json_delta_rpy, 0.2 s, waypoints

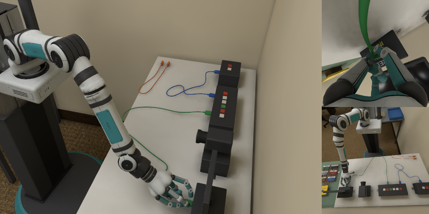R 807 -189 49, 81 0 -59, 59 3 81, 49, tips 0 28 100, 8 -17 148, 20 28 147, -20 28 147, -6 -8 146. Base. Camera 949 -763 1012, -28 70 -66, 93 37 0

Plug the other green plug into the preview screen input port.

{"arm": {"position": {"x": -3.2, "y": -0.8, "z": -2.2}, "rotation": {"roll": 0.0, "pitch": 0.1, "yaw": 0.0}, "thumb": {"thumb_x": 0.0, "thumb_y": -0.5, "thumb_z": -0.2}, "index": {"index_x": -2.0, "index_y": 14.0, "index_z": -2.0}, "middle": {"middle_x": 0.0, "middle_y": 0.1, "middle_z": -0.1}, "ring": {"ring_x": 0.2, "ring_y": -0.5, "ring_z": -0.7}, "little": {"little_x": 4.0, "little_y": 21.0, "little_z": -4.0}}, "base": {"forward": -0.3, "left": 0.0, "turn_left": 0.0}}
